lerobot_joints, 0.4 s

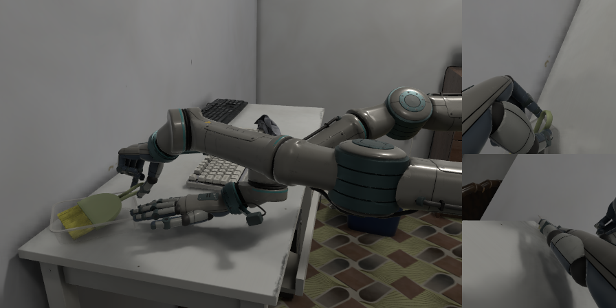R joints 97 -21 53 42 48 28 -100, 689 269 -19, 37 28 -89, 82 36 45, 26, tips 55 104 74, 26 140 93, 4 150 97, -18 142 92, -40 121 80. L joints 96 25 81 42 -83 -44 7, 823 214 54, 32 17 -93, -89 39 -23, 2, tips 15 -31 121, 17 -62 122, 7 -33 79, -8 -29 72, -17 -30 62. Torso joints 587. Camera 282 815 434, 43 -83 -36, -89 -45 -1
{"right_j1.pos": 96.7, "right_j2.pos": -21.1, "right_j3.pos": 52.6, "right_j4.pos": 41.9, "right_j5.pos": 47.5, "right_j6.pos": 27.7, "right_j7.pos": -99.9, "right_grip.pos": 28, "right_thumb_x.pos": 55.1, "right_thumb_y.pos": 103.8, "right_thumb_z.pos": 74.3, "right_index_x.pos": 26.3, "right_index_y.pos": 139.8, "right_index_z.pos": 92.9, "right_middle_x.pos": 4.4, "right_middle_y.pos": 150.1, "right_middle_z.pos": 96.6, "right_ring_x.pos": -17.6, "right_ring_y.pos": 141.5, "right_ring_z.pos": 92.3, "right_little_x.pos": -40.0, "right_little_y.pos": 121.1, "right_little_z.pos": 80.1, "left_j1.pos": 95.7, "left_j2.pos": 25.2, "left_j3.pos": 80.9, "left_j4.pos": 42.3, "left_j5.pos": -82.7, "left_j6.pos": -43.8, "left_j7.pos": 7.3, "left_grip.pos": 2, "left_thumb_x.pos": 15.3, "left_thumb_y.pos": -31.0, "left_thumb_z.pos": 121.2, "left_index_x.pos": 17.1, "left_index_y.pos": -62.5, "left_index_z.pos": 122.2, "left_middle_x.pos": 7.0, "left_middle_y.pos": -32.9, "left_middle_z.pos": 78.8, "left_ring_x.pos": -8.3, "left_ring_y.pos": -29.4, "left_ring_z.pos": 71.6, "left_little_x.pos": -16.6, "left_little_y.pos": -30.2, "left_little_z.pos": 62.3, "t1.pos": 586.6}

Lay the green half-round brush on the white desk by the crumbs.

{"right_j1.pos": 96.7, "right_j2.pos": -21.1, "right_j3.pos": 52.6, "right_j4.pos": 41.7, "right_j5.pos": 48.1, "right_j6.pos": 27.6, "right_j7.pos": -100.4, "right_grip.pos": 28, "right_thumb_x.pos": 55.1, "right_thumb_y.pos": 103.8, "right_thumb_z.pos": 74.3, "right_index_x.pos": 26.3, "right_index_y.pos": 140.1, "right_index_z.pos": 92.9, "right_middle_x.pos": 4.4, "right_middle_y.pos": 149.5, "right_middle_z.pos": 97.2, "right_ring_x.pos": -17.6, "right_ring_y.pos": 138.6, "right_ring_z.pos": 95.2, "right_little_x.pos": -40.0, "right_little_y.pos": 121.1, "right_little_z.pos": 79.9, "left_j1.pos": 99.3, "left_j2.pos": 24.0, "left_j3.pos": 81.5, "left_j4.pos": 40.1, "left_j5.pos": -78.6, "left_j6.pos": -48.4, "left_j7.pos": 5.7, "left_grip.pos": 0, "left_thumb_x.pos": 19.6, "left_thumb_y.pos": -62.5, "left_thumb_z.pos": 105.8, "left_index_x.pos": 21.9, "left_index_y.pos": -29.7, "left_index_z.pos": 108.1, "left_middle_x.pos": 6.8, "left_middle_y.pos": -31.3, "left_middle_z.pos": 72.4, "left_ring_x.pos": -8.2, "left_ring_y.pos": -28.2, "left_ring_z.pos": 65.4, "left_little_x.pos": -16.3, "left_little_y.pos": -30.6, "left_little_z.pos": 57.8, "t1.pos": 586.6}
